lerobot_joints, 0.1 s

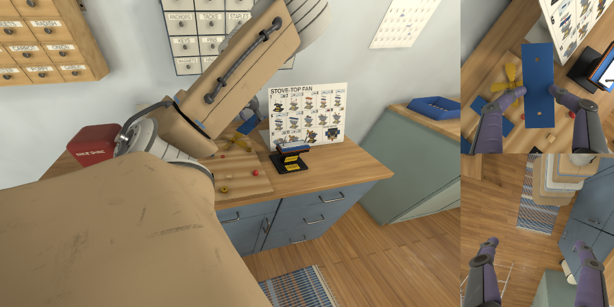R joints 134 26 -94 120 -84 41 94, 295 -181 255, 0 0 -100, 0 100 0, 126, tips 0 -74 146, 0 74 147. L joints 127 2 106 105 58 8 -86, 382 573 177, 33 20 -92, 43 -90 -4, 37, tips 0 28 145, 0 -26 146. Torso joints 539. Base. Head 65 42. Camera 54 77 520, 31 67 -67, 91 -42 0
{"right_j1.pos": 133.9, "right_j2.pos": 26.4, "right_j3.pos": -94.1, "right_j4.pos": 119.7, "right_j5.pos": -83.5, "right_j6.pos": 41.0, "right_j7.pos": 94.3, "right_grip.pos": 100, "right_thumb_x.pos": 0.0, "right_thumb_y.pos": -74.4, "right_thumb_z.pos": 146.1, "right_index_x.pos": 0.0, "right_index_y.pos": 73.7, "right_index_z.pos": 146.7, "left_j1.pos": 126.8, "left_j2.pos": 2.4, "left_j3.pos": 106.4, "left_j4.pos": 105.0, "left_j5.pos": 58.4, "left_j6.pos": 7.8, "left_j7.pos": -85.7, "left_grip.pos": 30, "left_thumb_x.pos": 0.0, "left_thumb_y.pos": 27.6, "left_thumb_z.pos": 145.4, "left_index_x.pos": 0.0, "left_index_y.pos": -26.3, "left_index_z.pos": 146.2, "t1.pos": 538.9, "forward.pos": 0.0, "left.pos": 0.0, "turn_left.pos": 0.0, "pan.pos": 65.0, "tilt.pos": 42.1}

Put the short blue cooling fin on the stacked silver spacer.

{"right_j1.pos": 133.8, "right_j2.pos": 26.5, "right_j3.pos": -94.1, "right_j4.pos": 119.9, "right_j5.pos": -83.4, "right_j6.pos": 40.8, "right_j7.pos": 94.5, "right_grip.pos": 100, "right_thumb_x.pos": 0.0, "right_thumb_y.pos": -74.4, "right_thumb_z.pos": 146.1, "right_index_x.pos": 0.0, "right_index_y.pos": 73.6, "right_index_z.pos": 146.8, "left_j1.pos": 127.8, "left_j2.pos": -3.0, "left_j3.pos": 110.5, "left_j4.pos": 100.9, "left_j5.pos": 59.7, "left_j6.pos": 11.9, "left_j7.pos": -83.6, "left_grip.pos": 18, "left_thumb_x.pos": 0.0, "left_thumb_y.pos": 14.3, "left_thumb_z.pos": 141.4, "left_index_x.pos": 0.0, "left_index_y.pos": -6.2, "left_index_z.pos": 139.8, "t1.pos": 539.9, "forward.pos": 0.0, "left.pos": 0.0, "turn_left.pos": 0.0, "pan.pos": 65.0, "tilt.pos": 42.1}
